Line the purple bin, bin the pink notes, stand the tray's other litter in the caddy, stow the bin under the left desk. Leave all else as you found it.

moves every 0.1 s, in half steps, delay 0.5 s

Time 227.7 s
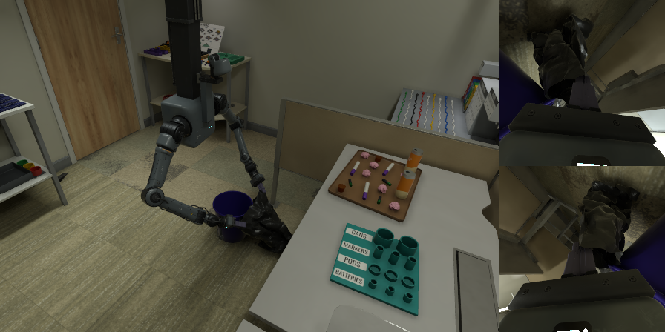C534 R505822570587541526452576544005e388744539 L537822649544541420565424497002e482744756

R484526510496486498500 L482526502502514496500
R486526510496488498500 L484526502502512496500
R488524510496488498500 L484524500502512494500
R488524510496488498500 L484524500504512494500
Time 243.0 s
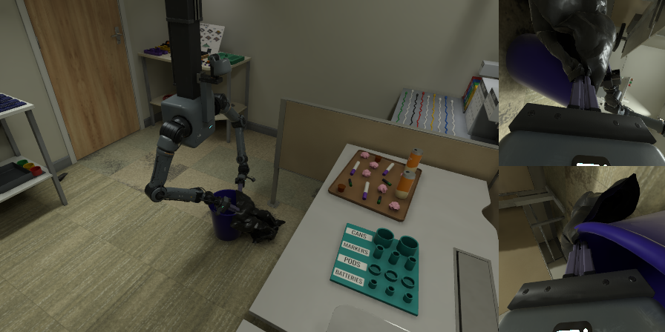C534 R495827609586550505450586497001e382758565 L495833660489528405497404472002e487740758

R500496500
hold
hold
hold
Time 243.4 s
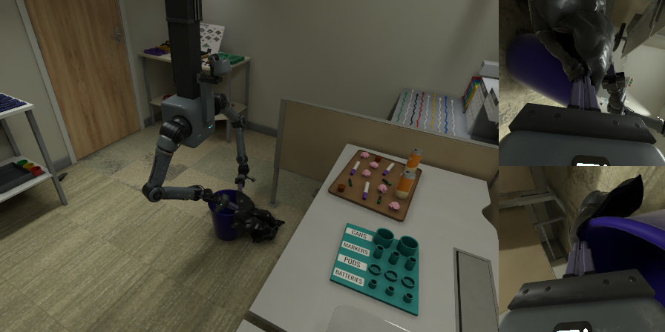C534 R494823609586550505450586497001e380757563 L495833660489528405497404472002e487740758

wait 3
R482498496500494500500 L482500504
R464496495502486498500 L464500511498500500500
R454496491502484496500 L454500511498498500500
R454496491500484496500 L452500509498496500500
R456498493500482496500 L456502509500492500500
R458496495502482496500 L462502507500488500500
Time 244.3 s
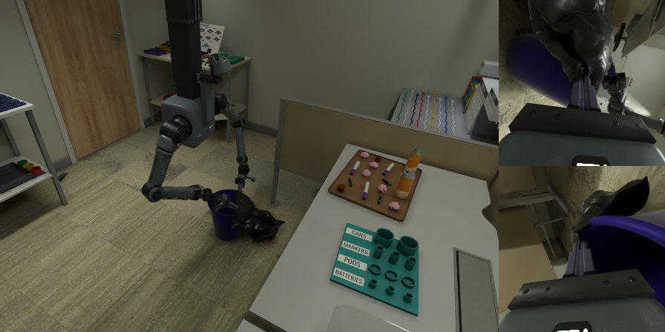C534 R494823609587550505450587497001e380756563 L495833660489528405497404472002e487740758

R458496495502484496500 L462502503500484500500e466506509
R456498495500484496500 L460502501500478500500e460508507
R454500497500482496500 L458502499500476500500
R452500499502482496500 L458500497500476500500
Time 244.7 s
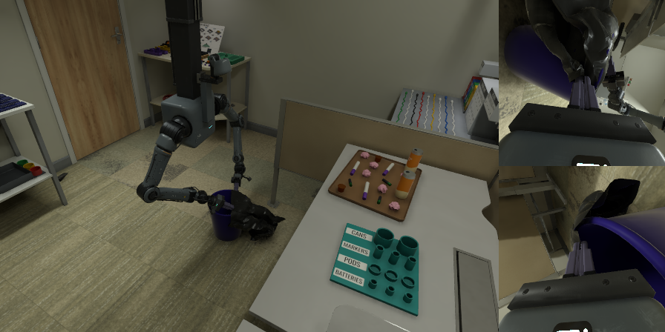C534 R484822608586548516453588491001e375749553 L486833663492527404498404473002e482740761

R454500501502482496500 L462500495500476498500
R458500503502484496500 L466500495500476498500
R466500503502486496500 L472500495500480500500
R476500503500490496500 L480500496500486500500
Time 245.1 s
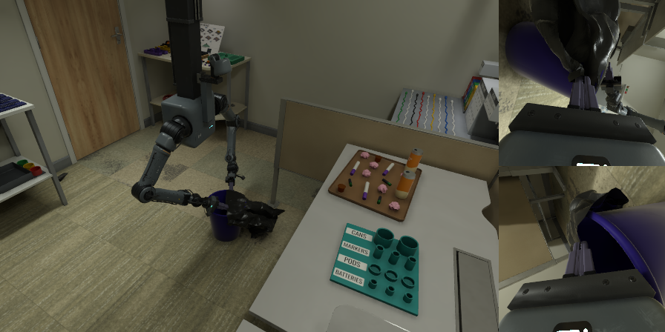C534 R475821608585545528457589486001e372743546 L478833663505527404502404473002e473742763

R486500502500494498500 L490500498500492500500
L498500498500496500500
R500500500
L500500500
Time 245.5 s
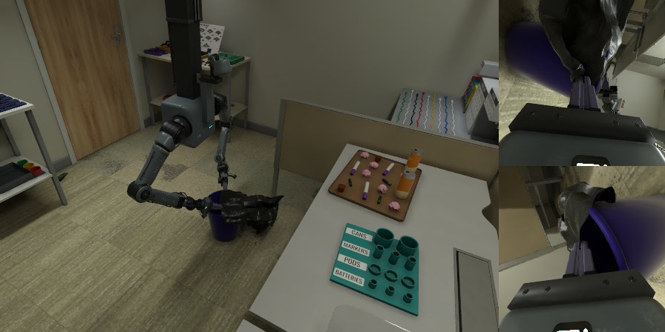C534 R466821608582542539462591483001e371739541 L470833662522527406506404473002e462744762

hold
hold
hold
hold
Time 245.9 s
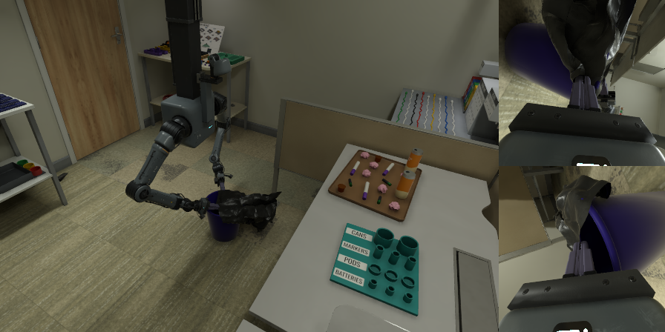C534 R463821608581541542464591481001e371738540 L467833662527527408508404474002e459745762

hold
hold
hold
hold
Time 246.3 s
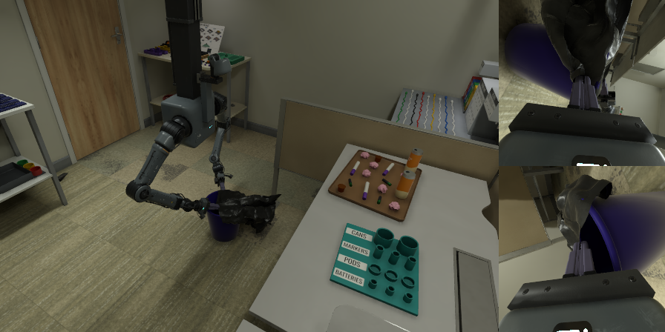C534 R463821608581541542464591481001e371738540 L467833662527527408508404474002e459745762

hold
hold
hold
hold
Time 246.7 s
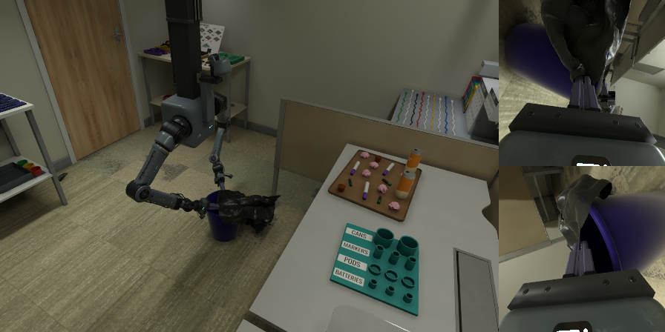C534 R463821608581541542464591481001e371738540 L467833662527527408508404474002e459745762

hold
hold
hold
hold
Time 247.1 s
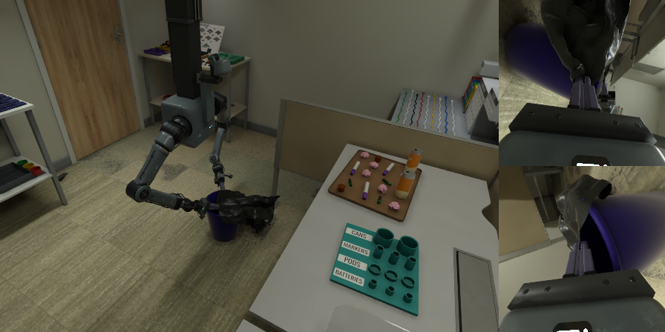C534 R463821608581541542464591481001e371738540 L467833662527527408508404474002e459745762

R482500496500494498500 L488500494
R464500491502490496500 L478500491500498500500
R452500487502488496500 L470500489500494500500
R450502489502490496500 L468498487498492500500
R452502493502492496500 L472500489500490500500
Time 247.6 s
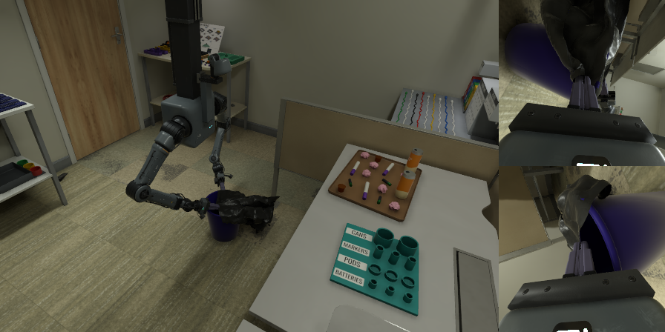C534 R463821608581541542464591481001e371738540 L467833662527527408508404474002e459745762

R456502497502494496500 L478500491500488500500
R458504501502498496500 L482500492500488500500
R458506503 L482500492500486500500
R464504503502500498500 L486500494500488500500
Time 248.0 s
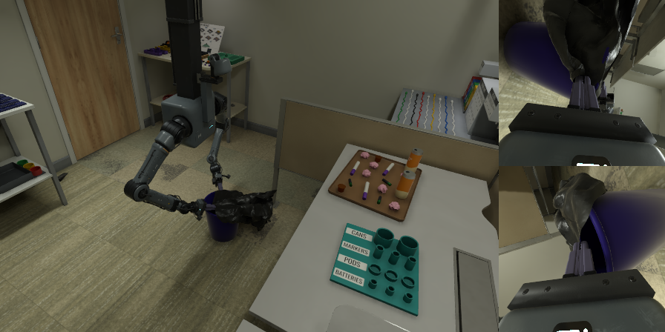C534 R454821606579538549468592480001e369734537 L462833660530527409508404474002e455747760

R476502501 L488500494500492502500
R486502500 L494500496500494500500
R496502500500502498500 L498500498
R500500500
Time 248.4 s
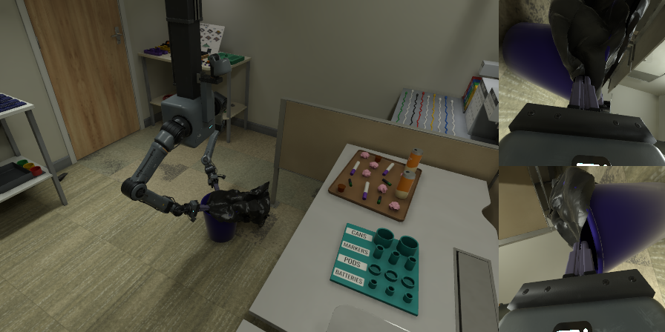C534 R446822606578536551470593480001e367732537 L458833658537527411510404475002e449748758

R500500500500500500500
hold
hold
hold
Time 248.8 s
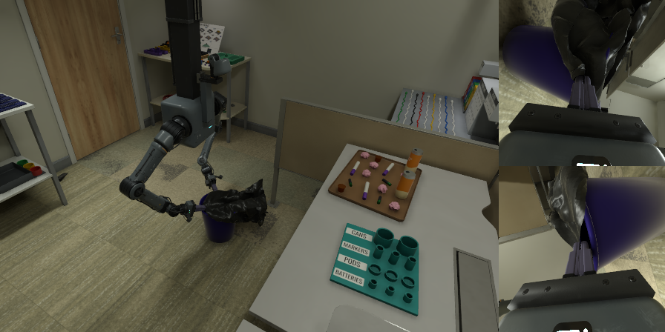C534 R441822607579534551471594481001e365731537 L456833657543527414512404475002e444749756

hold
hold
hold
hold
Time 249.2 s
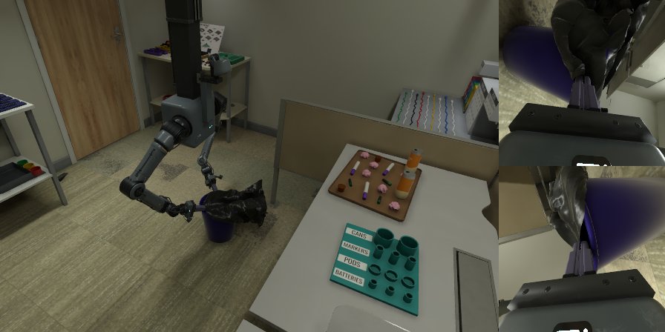C534 R441822607579534551471594481001e365731538 L456833657543527414512404475002e444749756

hold
hold
hold
hold
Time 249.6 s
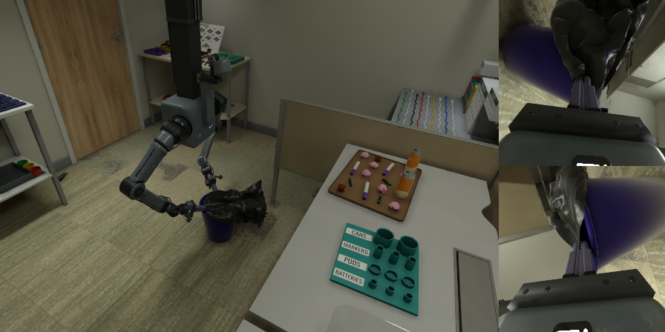C534 R441822607579534551471594481001e365731538 L456833657543527414512404475002e444749756

hold
hold
R482500496504504494500 L488500496500498502500
R462500493508506490500 L474500491
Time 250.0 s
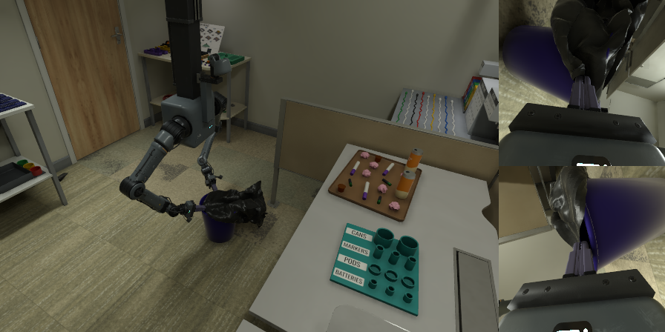C534 R441822607579534551471594481001e365731538 L456833657543527414512404475002e444749756

R450500491508508488500 L464500489500496500500
R450500491508508488500 L464500491500496500500
R460500493506506490500 L472498493
R476498497504504494500 L484500494500498500500
R490498498502502496500 L496500496
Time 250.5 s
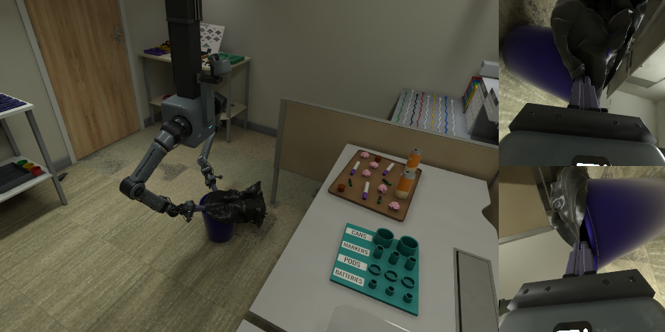C534 R439822606581531550474595484001e363732540 L455833657543528414513404475002e442749755

R498500498 L500500498
R498500498
hold
R498500500
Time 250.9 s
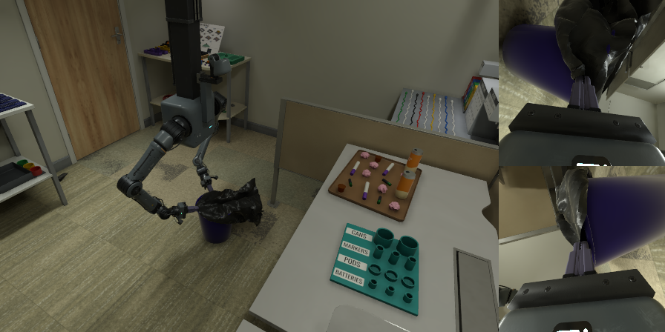C534 R429822604585522547480597489001e359733544 L448833655545528415514404476002e437750752

hold
hold
R484504496502500496500 L494498498500502500500
R470510493504498494500 L488498496500506500500
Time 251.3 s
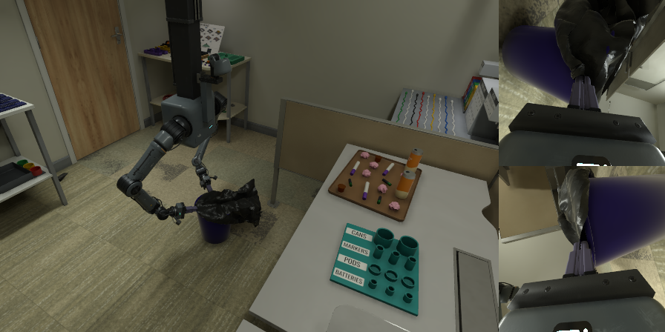C534 R428822604586521547482598490001e359733545 L448833654546528415513404476002e437750752

R472520497504500496500 L484500496498508500500
R486528502502504498500 L484500496498508500500
R496532508 L488500496500506500500
R498542508498504504500 L492500498500504500500
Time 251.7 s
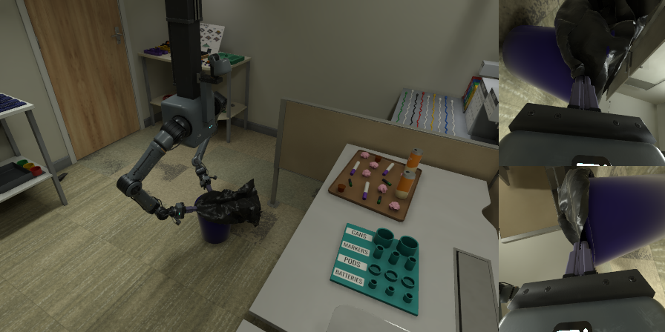C534 R427822604586520547483598491001e358733545 L447833654545528415513404476002e437750752

R500548510494504510500 L494500502500504500500
R500548512 L496498506500504500500
R504540514494502514500
R508514510
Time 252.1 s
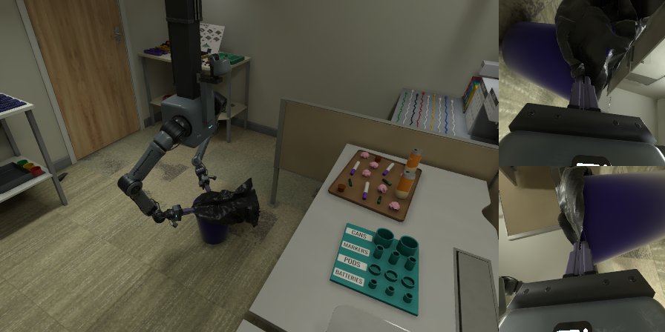C534 R424825603588512546489599494002e357737552 L444833653541527413512404476002e438750753

hold
L496500494
hold
hold
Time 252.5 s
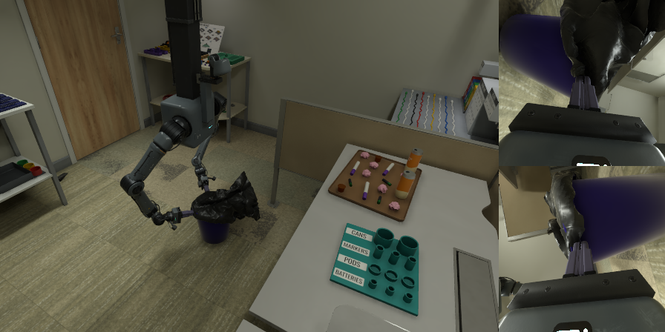C534 R423831605588515544487599494001e358741557 L442833653539527412512404475002e439750753

hold
hold
R502500502 L502500502
R500500502
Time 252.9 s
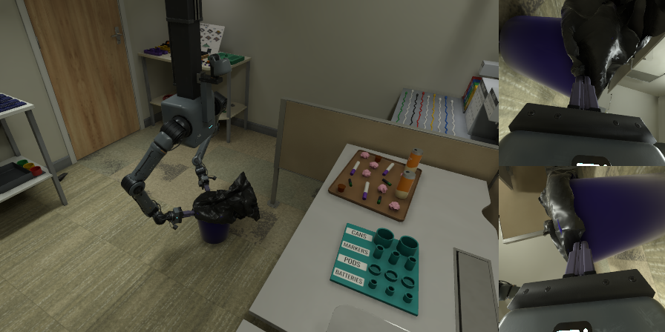C534 R424832605588517544484598493001e358741556 L442833653538527412512404475002e439750753

L500500500
hold
hold
hold
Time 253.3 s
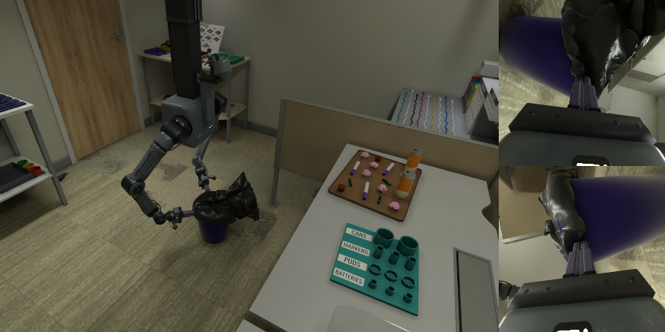C534 R424832605588517544484599493001e358741557 L443833653538527412511404475002e439750753

hold
R500502500500502500500
R494504508498508500500 L492504496500496498500
R490504516498516500500 L482506492498492496500
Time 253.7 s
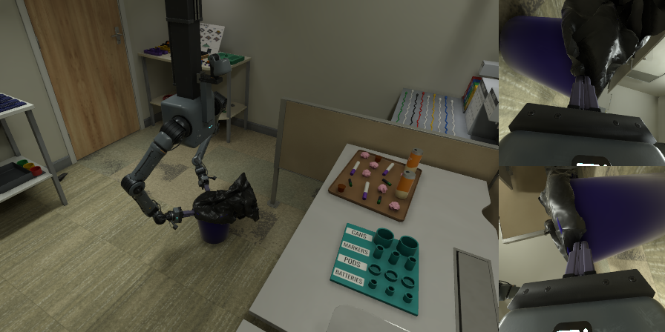C534 R424832605588517544484599493001e358741557 L443833653538527412511404475002e439750753

R486508520500520500500 L476508491496488496500
R486514520500518498500 L476510491494490498500
R492520516500512498500 L482516490492492496500
R500522512502508498500 L494518490492492494500
R504518506502506496500 L498516490494496496500
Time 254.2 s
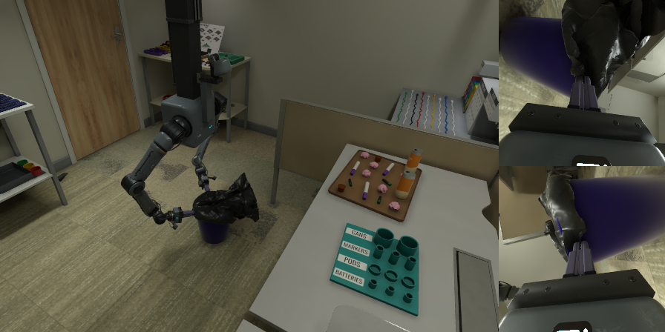C534 R424833606590517540484598493001e356742561 L442833653541527413511404476002e436751750

R504514506 L500512494496498498500
R504510504 L500508498
L500504498498500500500
R502502502500500500500
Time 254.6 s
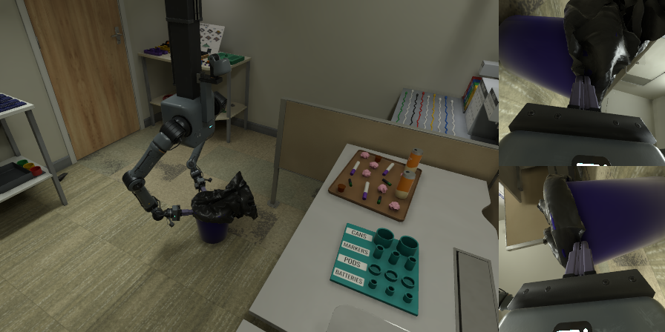C534 R421836610594516530485599495001e355746573 L438836651548521415509402481002e427754741

hold
hold
hold
R502500500
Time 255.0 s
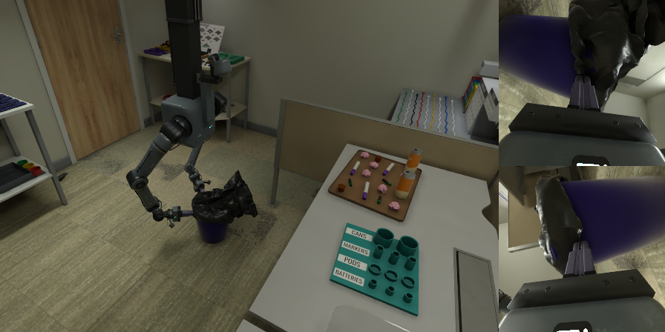C534 R422838611595514528487599496001e356748577 L437838650550518415508402484002e424755736

hold
L500500498
L498500496
hold
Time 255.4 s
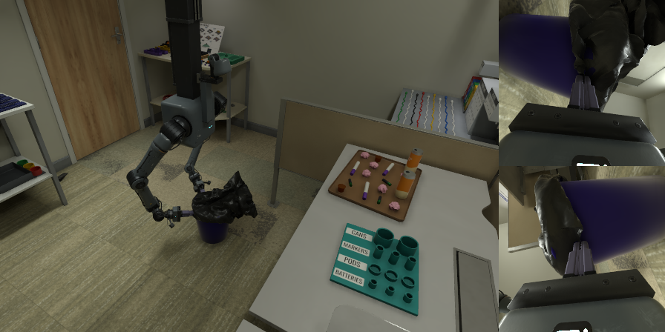C534 R422839611595514528487599496001e356748577 L437838650550518415508402485002e424755736

hold
L502500498
hold
hold
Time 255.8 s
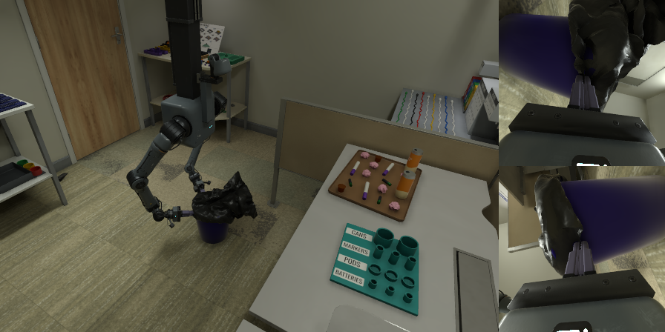C534 R422839611595514528487599496001e356748577 L437838650550518415508402485002e424755736

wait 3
R500500496500498500500 L506498502500508500500
R500500492500494500500 L512498506500514500500
R502500494500494500500 L516498508498518500500
R504498494500496500500 L516498508498518500500
R500498496500496500500 L512500508500514500500
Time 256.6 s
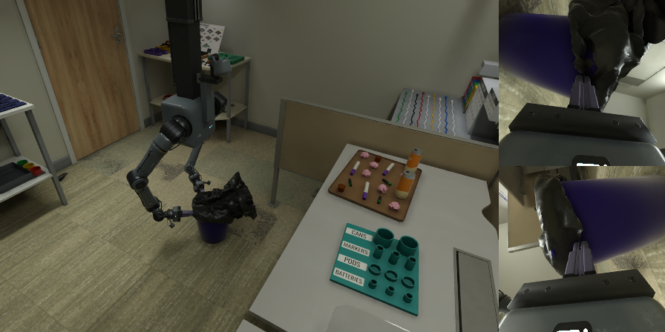C534 R422839611595514528487599496001e356748577 L437838650550518415508402485002e424755736

R498500496 L506500506500510500500
R496500496500498500500 L502498502500506500500
hold
L500500500
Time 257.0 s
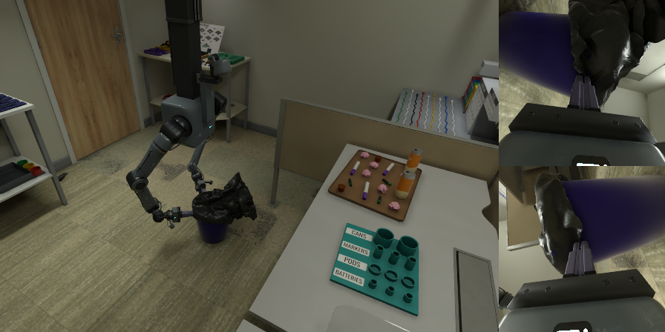C534 R422838610594514531487599495001e357747574 L439838651540517410507401484002e433755743

hold
hold
hold
hold
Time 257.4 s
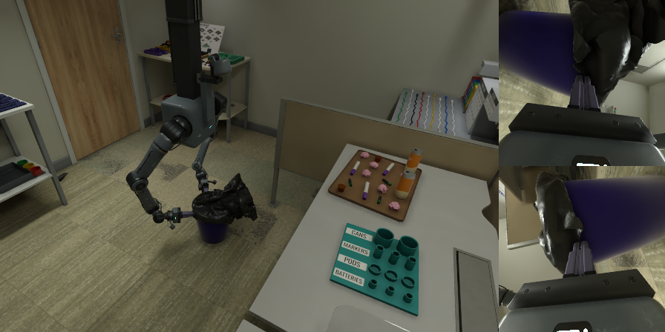C534 R422838609593514533487599495001e357747573 L441838652534517408506402484002e437755745

hold
R498500498
hold
hold
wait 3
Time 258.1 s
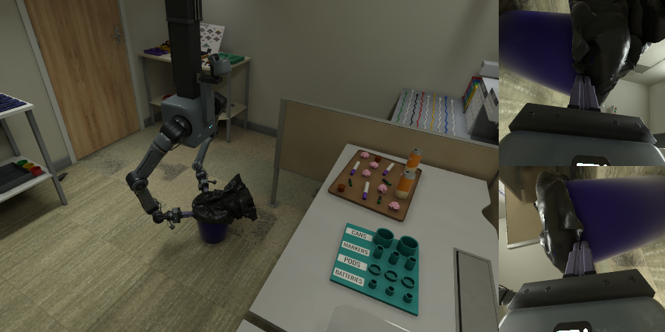C534 R422838609594514533487599495001e357747573 L441838652535517408506402484002e437755745

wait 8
R500500500500500500514
hold
hold
hold
hold
hold
R488500496
R466500487
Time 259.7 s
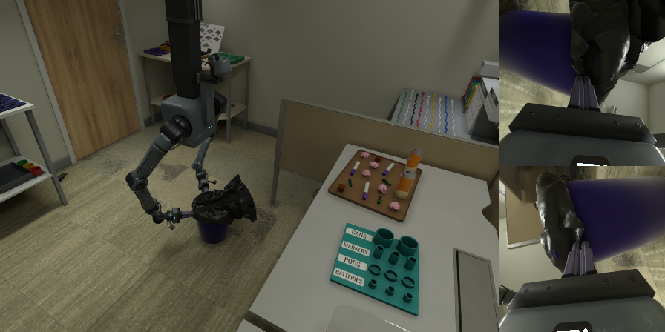C534 R421838609593514533487599495016e357747573 L441838652535517408506402484002e437755745

R446494483500500504540
R438482485498504508540
R436468490494506516540
R438454495493510524540
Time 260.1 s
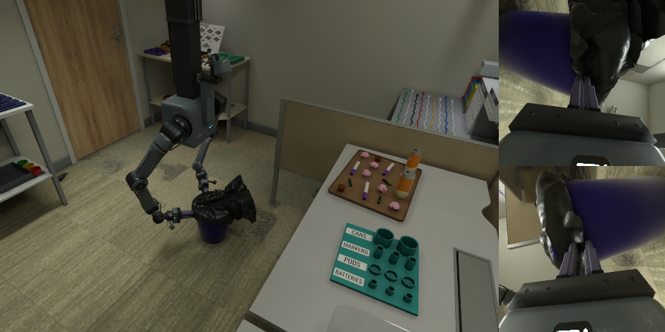C534 R421838609594514533487599495015e357747573 L441838652535517408506402484002e437755745

R452454501493510522540e465438451
R478474503496504512540
R498492502500500502532
R506500502
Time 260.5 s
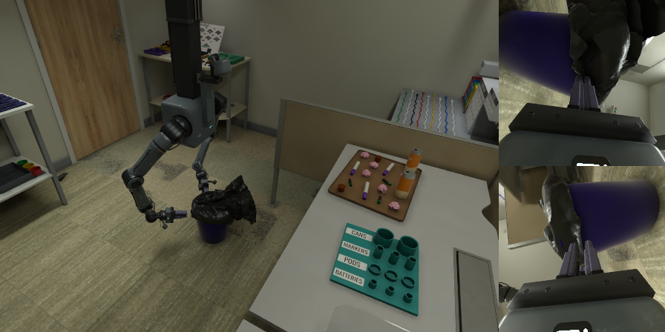C534 R408835606593521530480598494020e349740570 L441838652534517408506402484002e437755745

hold
hold
hold
hold
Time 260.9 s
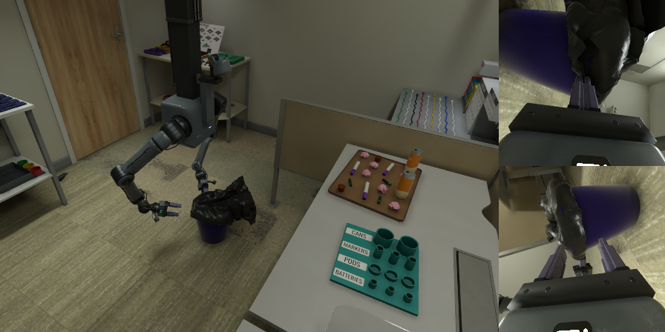C534 R401828606591532526469595492077e345731563 L441838652535517408506402484002e437755745

R500500500
hold
hold
hold
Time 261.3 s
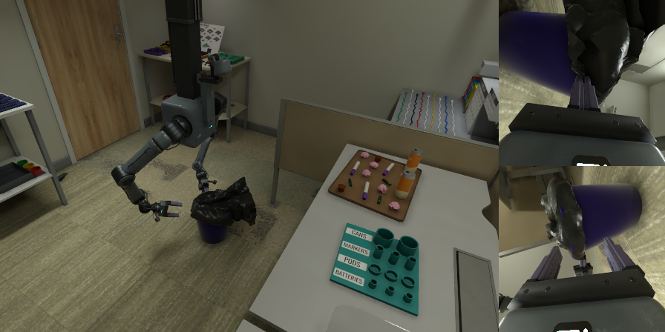C534 R402828606591531526470595492080e345731563 L441838652535517408506402484002e437755745

hold
hold
L504500498 B498500500
L508500498 B496500500
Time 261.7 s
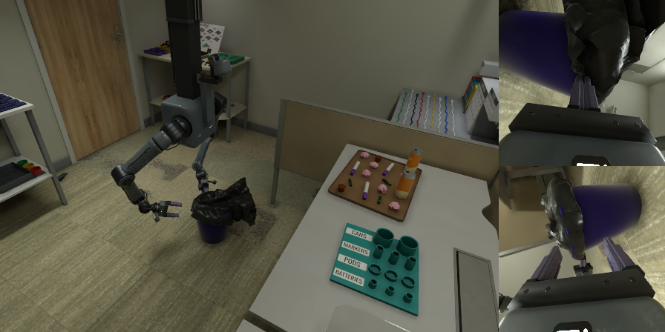C534 R402828606591531526470595492080e345731563 L441838652535517408506402484002e437755745

L510500498 B495500500
L510500496 B493500500
L516500494 B491500500
L520500492 B489500500
L522500491 B488500500
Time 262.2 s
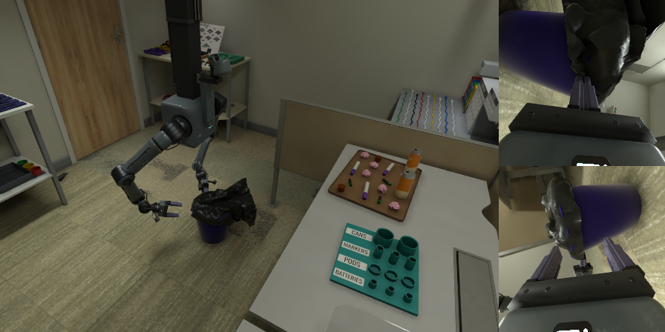C534 R402828606591531526470595492080e344731563 L441838652535517408506402484002e437755746

L522500491 B487500500
L524500489 B485500500
L528500489 B485500500
L528500489 B485500500
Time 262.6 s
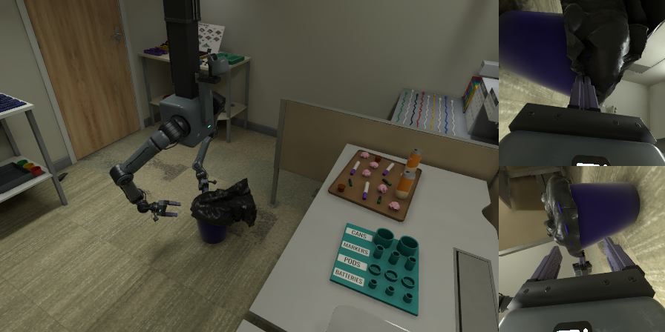C534 R398828607591531526470595492080e341731565 L441838652535517408506402484002e436755747

L528500487 B484500500
L530500487 B484500500
L528500487 B484500501
L526500489 B485500501
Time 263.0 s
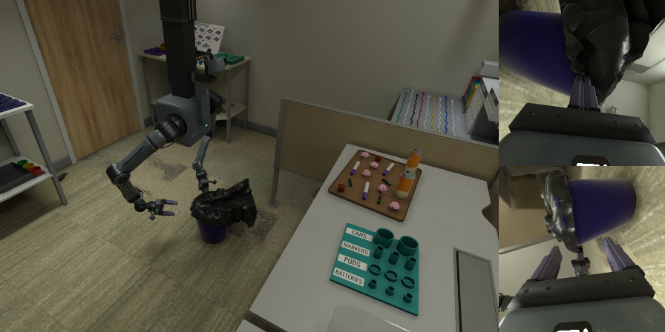C534 R393828610591531526470595492080e335731567 L441838652535517408506402484002e433756749

L526500489 B486500500
L526500489 B487500500
L526500489 B487500500
L522500491 B488500500
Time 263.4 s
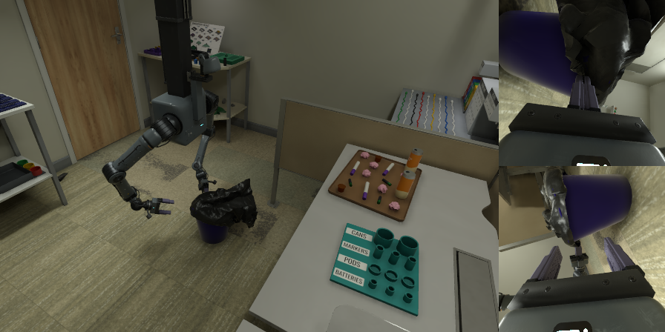C534 R386828612591531526470595492080e328731570 L441838652535517408506402484002e430757751

L516500494 B490500500
L512500496 B493500500
L512500496 B494500500
L512500496 B496500500
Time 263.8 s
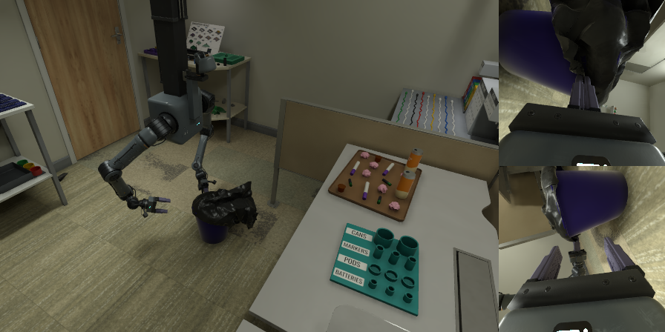C534 R380828615591531526470595492080e323731572 L441838652535517408506402484002e427757753

hold
hold
L502500498
hold
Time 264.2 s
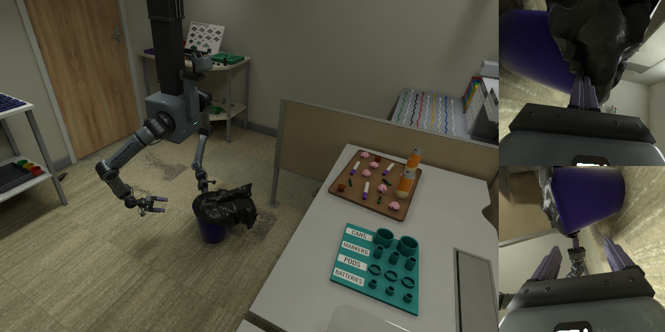C534 R376828617591531526470595492080e320731573 L440838652535517408506402484002e425757754

hold
hold
hold
hold
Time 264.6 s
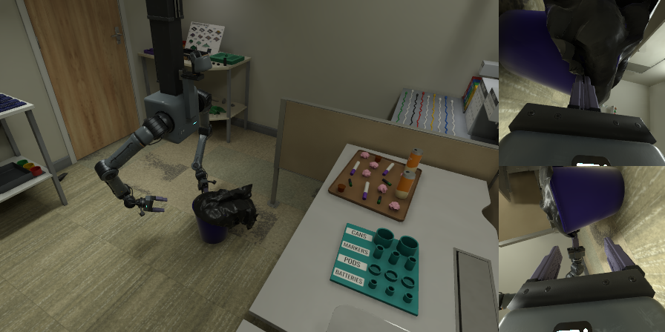C534 R376828617591531526470595492080e319731574 L441838652535517408506402484002e425758754

hold
hold
hold
hold
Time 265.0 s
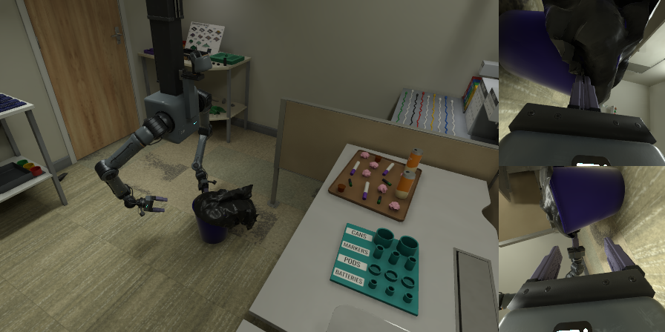C534 R376828617591531526470595492080e319731574 L441838652535517408506402484002e425758754

hold
hold
hold
hold
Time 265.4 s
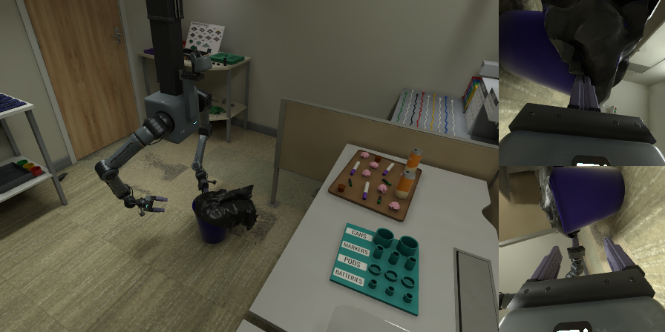C534 R376828617591531526470595492080e319731574 L441838652535517408506402484002e425758754

hold
hold
hold
hold
